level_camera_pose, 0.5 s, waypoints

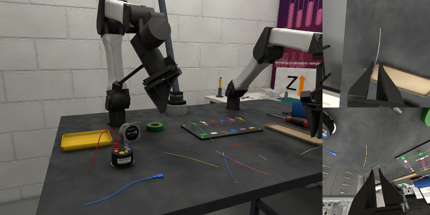R 1 135 586, 49 87 -8, 15 1 99, 13. L 438 209 588, 5 100 -8, -44 9 89, 15. Camera 252, 0 22 98, 100 0 0
R500534396549587492515501599013 L609552397505600492456509589015

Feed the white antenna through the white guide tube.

R500534396549587492515501599014 L609560398502600498455503589015
